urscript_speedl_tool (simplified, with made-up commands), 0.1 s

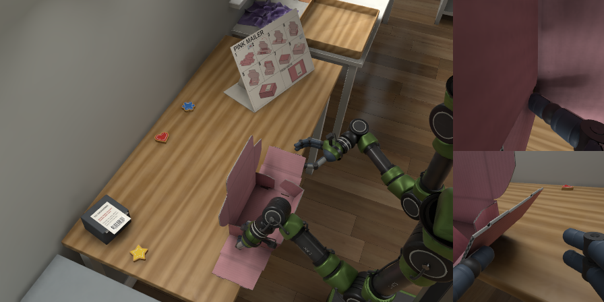R 277 1289 1130, -98 20 -4, -5 -4 100, 67, tips 0 -43 146, 12 41 147, -12 41 146. L 54 1353 826, -28 84 47, -51 28 -81, 0, tips 0 7 144, 12 -7 147, -12 -7 145. Base. Camera 2156, 0 75 67, 100 0 0

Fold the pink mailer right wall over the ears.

right: speedl(in_tool([0.010, -0.070, 0.038, 0.20, -0.25, 0.78]), a=5)
right: rq_move(119)
right: set_thumb([0.000, 0.000, 0.000])
right: set_index([0.000, 0.000, 0.000])
right: set_middle([0.000, 0.000, 0.000])
left: speedl(in_tool([0.000, 0.000, 0.000, 0.00, 0.00, 0.00]), a=5)
left: rq_move(255)
left: set_thumb([0.000, 0.000, 0.000])
left: set_index([0.000, 0.000, 0.000])
left: set_middle([0.000, 0.000, 0.000])
set_base([0.000, 0.000, 0.00])
